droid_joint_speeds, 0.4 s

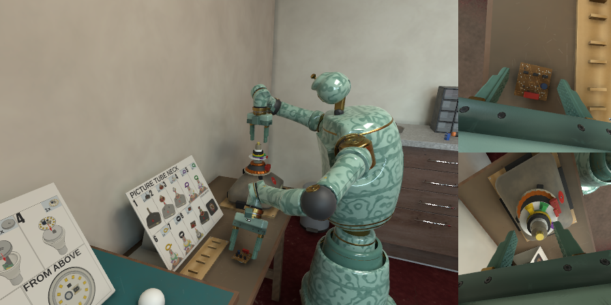R joints 117 33 -74 110 -124 137 147, 452 -125 304, 0 -1 -100, -88 47 0, 60. L joints 87 62 -96 118 84 -113 -15, 485 373 34, 22 46 -86, 91 -42 0, 80. Torso joints 199. Base. Camera 431 1243 665, 11 -95 -30, -99 -12 0

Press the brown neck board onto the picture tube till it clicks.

[0.27, 0.36, -0.38, 0.10, 0.01, 0.23, -0.46, 0.45, -0.06, -0.03, -0.01, -0.05, -0.08, 0.06, -0.01, 0.73, 0.000, 0.000, 0.000, 0.000]
